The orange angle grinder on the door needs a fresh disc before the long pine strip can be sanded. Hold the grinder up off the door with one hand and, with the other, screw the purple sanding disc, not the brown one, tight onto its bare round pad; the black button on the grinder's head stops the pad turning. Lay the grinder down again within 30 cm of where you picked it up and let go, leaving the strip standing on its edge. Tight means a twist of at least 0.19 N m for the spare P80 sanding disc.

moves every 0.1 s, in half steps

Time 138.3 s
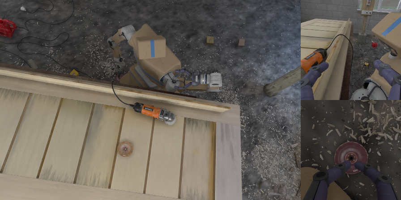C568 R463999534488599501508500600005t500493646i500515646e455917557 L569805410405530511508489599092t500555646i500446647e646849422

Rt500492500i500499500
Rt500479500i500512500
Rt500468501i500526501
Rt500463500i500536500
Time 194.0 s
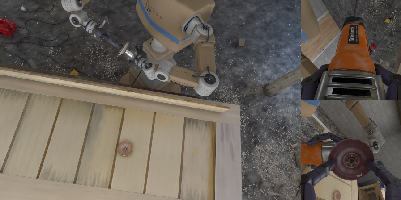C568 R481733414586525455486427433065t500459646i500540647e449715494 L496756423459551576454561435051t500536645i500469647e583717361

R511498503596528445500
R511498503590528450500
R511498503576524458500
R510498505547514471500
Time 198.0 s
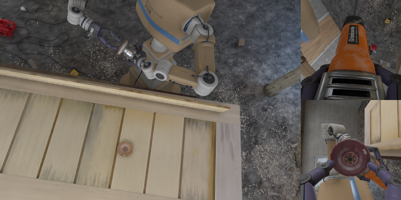C568 R476731417586524454471596497065t500459646i500541647e437709511 L496756423461552576453560435051t500536645i500469647e582716361

R503498506406474548500
R503498506406474548500
R503496506420478543500
R501496504456488523500
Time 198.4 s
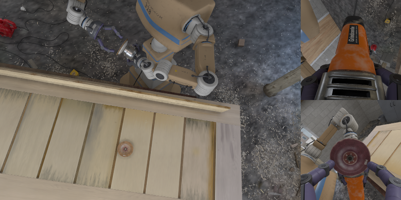C568 R476731417586524454450563440065t500459646i500541647e439708509 L496756423461552576453560435051t500536645i500469647e582716361

hold
hold
R503496506500500500500
hold
R507498505
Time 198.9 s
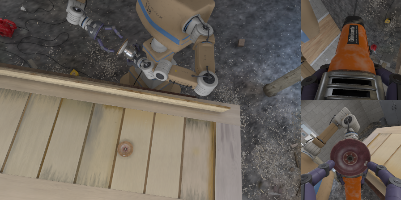C568 R477731417586524455450561439065t500459646i500541647e439708508 L496756423461552576453560435051t500536645i500469647e582716361

R510500502
R511498501501500501500
R511498501
R511498503
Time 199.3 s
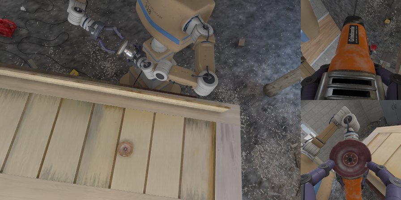C568 R478731416586525455450561439065t500459646i500541647e440708507 L496756423461552576453560435051t500536645i500469647e582716361

R511498503500500503500
R510498502
R510498502
R510498502
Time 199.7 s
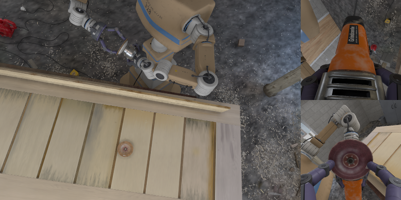C568 R480732416585526455449561439065t500459646i500541647e440706507 L496756423461552576453560435051t500536645i500469647e582716361

R511498501
R510500502
R510500502
R511500503500500500500
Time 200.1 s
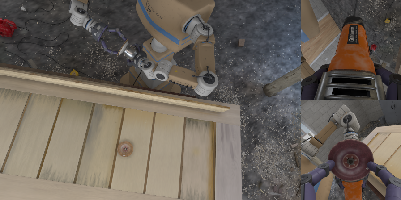C568 R481732415585526454449561439065t500459646i500541647e441706506 L496756423460551576454560435051t500536645i500469647e582717361

R511500503
hold
Ri500499500
Rt500499500
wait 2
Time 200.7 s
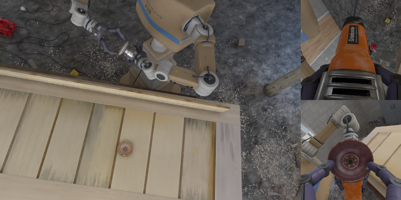C568 R482732415585526454448561440065t500459646i500541646e441705506 L496756423460551576454560435051t500536645i500469647e583717361

hold
R510500505
R513500502
R514500501
R514500501
R515502502507500496500
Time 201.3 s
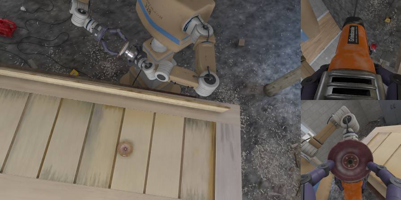C568 R482732414585527454448561440065t500458646i500540646e441705506 L496756423459550576454560435051t500536645i500469647e583717361

R515502502526506484500i500500501
R514502503550514471500
R514502503574522460500t500501500
R515502502590526450500i500500502
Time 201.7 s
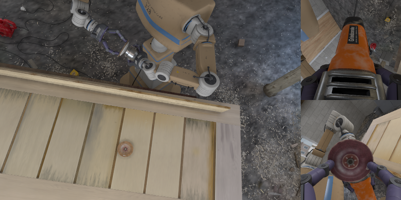C568 R482732414584527454456584469066t500458646i500541646e440706507 L496756423458550576454561435051t500536645i500469647e584717361

R518502502597528447500
R518502502599528445500
R517500504599530442500
R515500502596530445500
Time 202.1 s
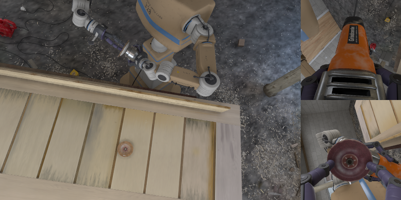C568 R483732414585528455492591541063t500459646i500539646e439708509 L497756423458550576455561435051t500536645i500469647e584718361

R517500501596530445500
R516502499596532445500i500502502
R516502499596532445500i500503503
R516500499595532446500
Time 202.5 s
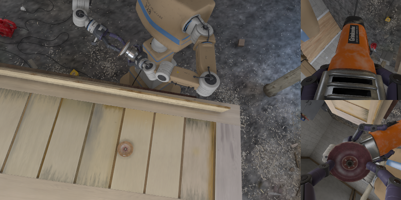C568 R483733414585528455528547584063t500459646i500539646e438710509 L497756423459550576454560435051t500536645i500469647e584718361

R516500499598534444500
R516500499596534445500t500499500i500503502
R514502501597534447500t500498500
R514502501596532448500i500502501
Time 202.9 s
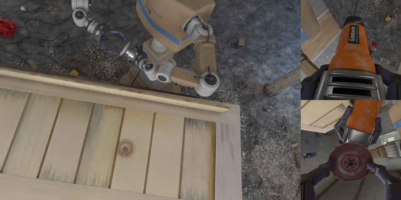C568 R483732414585527455552460575063t500461646i500541648e438714508 L496756423458549576453560436051t500536645i500469647e584718361

R514502501599532448500t500497501
R514502501590528450500t500496501
R516502499568520462500i500501500
R516500499554516470500t500495501
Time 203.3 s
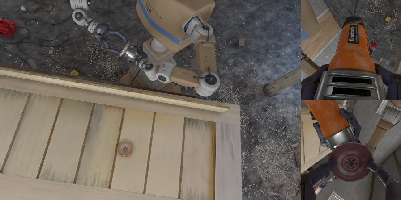C568 R483732414585527454542414529063t500461645i500541648e439716506 L496756422458549576454561435051t500536645i500469647e585718361

R514500501547514474500t500494501
R514502501544514474500
R516504499544512474500i500501499
R517502501544512474500t500494501
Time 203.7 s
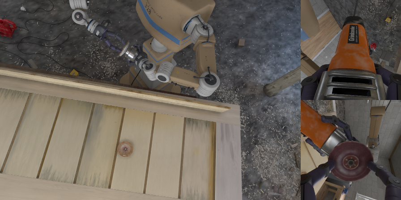C568 R483732414584527454527404493065t500460645i500541647e440717505 L497757423458549576455562435051t500536645i500469647e584718361

R517502501545512472500
R517502504545514472500t500494502
R517502504542514472500i500499500
R518502502544514471500
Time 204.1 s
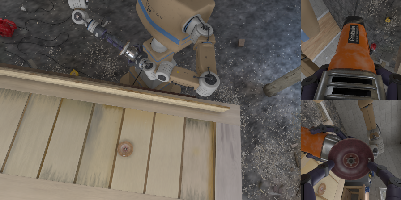C568 R483732414584528454507410457067t500458646i500542647e441717503 L497757423459550576454561435050t500536645i500469647e584718361

R518502502544512471500
R520502501540512472500
R517500501528510477500
R517500501518506484500t500505499i500491499
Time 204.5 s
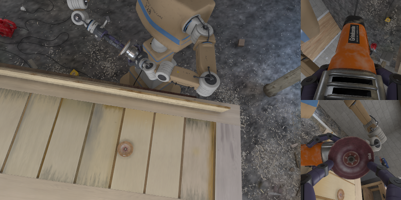C568 R483733414585528455490426434068t500457646i500541647e443717501 L497756423459550576453560435050t500536645i500469647e584717361

R517500501515506487500t500511499i500483498
R517500501515506487500t500515498i500478497
R517500501513506488500i500486498
R516498499516508485500t500500501i500509501
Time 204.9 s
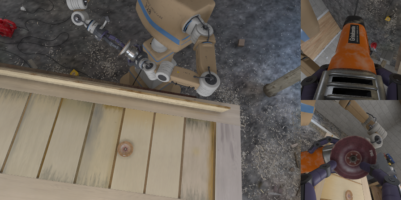C568 R483733414585529455483435426042t500465645i500523644e443718500 L497756423458550576453560435050t500536645i500469647e584717361

R516496499528512480500t500493502i500517503
R516496499538514473500t500491502i500516502
R516498499544514471500t500491502i500513502
R516498499544516471500t500492501i500513501
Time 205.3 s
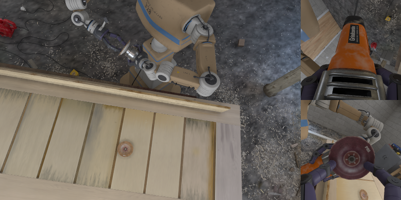C568 R483733414585527455468459415057t500461646i500534646e445718498 L497756423458549576453560435050t500536645i500469647e584718361

R516498499544516474500t500493501i500512501
R517500501541514476500t500494501i500511501
R515500502528508483500i500509501
R514502501515506489500
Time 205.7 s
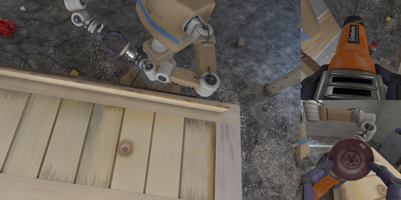C568 R483732414585527455457486411068t500457646i500542646e446718497 L497756423458549577453561436050t500536645i500469647e585718361

R514502501510504493500t500498501
R515502502510502493500
R517500504510502493500t500501500i500504501
R518500502510502493500i500502501
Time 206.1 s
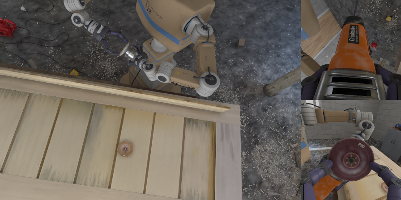C568 R483733413585527454454494411074t500455647i500545646e446719496 L496756423458548577454561436050t500536645i500469647e585718361

R504498507499500501500t500502500i500500502 L503484500500500500500
Rt500503500i500497501
Ri500495501
Ri500495499
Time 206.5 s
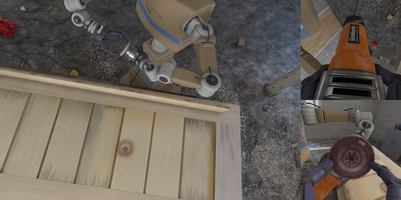C568 R483733413585527454454494411072t500457647i500546647e446719497 L497755422456547577454562436050t500536645i500469647e586719361

Rt500502499i500494499
Rt500503499i500494499
Ri500495499
Ri500496500
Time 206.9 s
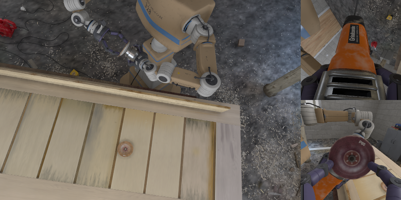C568 R483733413585527454454494411068t500457646i500541646e446719497 L496755422457547577454562436050t500536645i500469647e585718361

Rt500504500
hold
hold
Rt500505500
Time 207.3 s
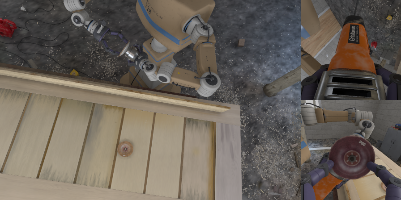C568 R483733413585527454454494411066t500457646i500540646e446719497 L496755422457547577454562436050t500536645i500469647e585718361

hold
Rt500505500
R497494511t500505500
R485490519t500505500e497482508
R466484528t500503500i500501500e486472521
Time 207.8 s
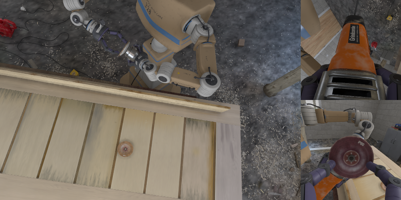C568 R482732414585527454454494411062t500461646i500539646e446717497 L496755422457547577454562436050t500536645i500469647e585718361

R449480539t500498500e482462527
R436476545t500497500i500502500e480456532 L501490499500496497500
R436476545 L503492492502490493500
R447480540 L505494482506484486500
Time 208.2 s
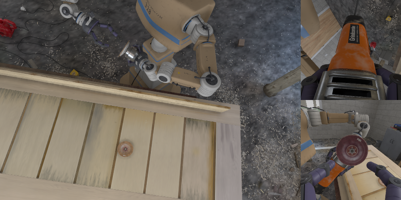C568 R470728421585527454454494411063t500460646i500540646e441710504 L496755422456548576456563436050t500536645i500469647e586718361

R460484531 L507494472509476481500
R481490520 L506500471510472478500
L506500471511472476500
L507496472511472476500
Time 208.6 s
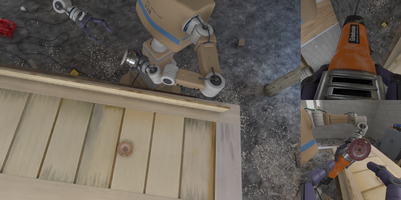C568 R462726425585527454454494411064t500459646i500540646e441706506 L497757415450549571480573435050t500536645i500469647e591719361

R504498507 L507492469512470478500
L509492468511470479500
L510494469511472479500
L510494469512470478500
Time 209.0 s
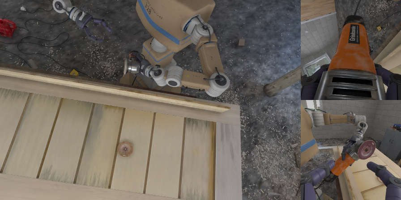C568 R462726425585527454454494411064t500459646i500540646e441706506 L498757408443551564503579439050t500536645i500469647e597719362

L508494471512470478500
L510494469512470478500
L510496469512470478500
L511496471512472481500
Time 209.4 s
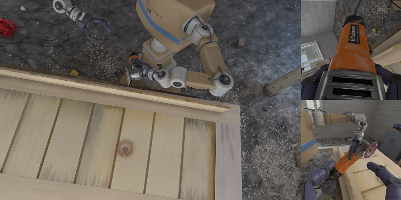C568 R462726425585527454454494411064t500459646i500540646e441706506 L500759401438555556528582450050t500536645i500469647e601719363

L511496471512470481500
L511496471512470481500
L513496469514470479500
L513498469514470479500
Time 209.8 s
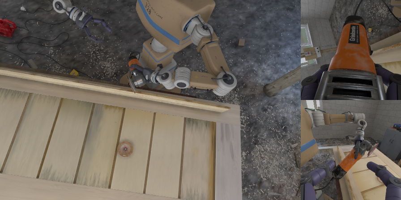C568 R462726425585527454454494411064t500459646i500540646e441706506 L502760394435559548548581466050t500536645i500469647e605719364

L513498469514470479500
L514498471512470481500
L514500471512468481500
L514500471514468479500
